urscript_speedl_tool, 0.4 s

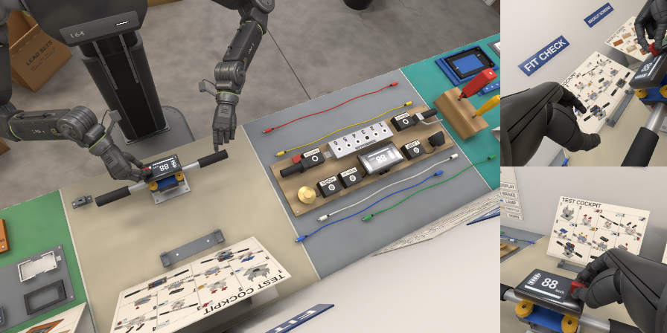R -219 837 335, 55 83 11, 34 -10 -93, 1, tips 13 32 104, 20 46 106, 5 46 105, -9 36 47, -18 35 43. L -19 823 419, -5 87 -50, 8 50 86, 23, tips 13 -14 105, 13 -64 105, 5 -36 62, -8 -34 55, -18 -33 50. Base. Camera 1015, 8 92 39, 100 -9 0

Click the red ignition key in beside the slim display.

speedl(in_tool([0.000, 0.000, 0.000, 0.00, 0.00, 0.00]), a=5) # right
rq_move(248) # right
set_thumb([-0.017, -0.107, 0.073]) # right
set_index([0.019, 0.076, 0.043]) # right
set_middle([0.005, 0.059, 0.040]) # right
set_ring([0.000, 0.000, 0.000]) # right
set_little([0.000, 0.000, 0.000]) # right
speedl(in_tool([0.000, 0.000, 0.000, 0.00, 0.00, 0.00]), a=5) # left
rq_move(181) # left
set_thumb([0.000, 0.000, 0.000]) # left
set_index([0.000, 0.000, 0.000]) # left
set_middle([0.000, 0.000, 0.000]) # left
set_ring([0.000, 0.000, 0.000]) # left
set_little([0.000, 0.000, 0.000]) # left
set_base([0.000, 0.000, 0.000])
